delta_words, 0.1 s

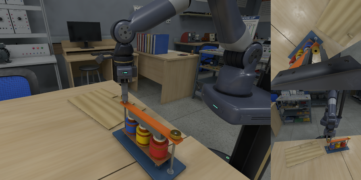R -39 233 492, 1 100 0, -13 0 99, 26. Base. Camera 1160, 0 39 92, 100 -1 0

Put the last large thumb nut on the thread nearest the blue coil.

R down 2 near 1 tipaway 0 close 9
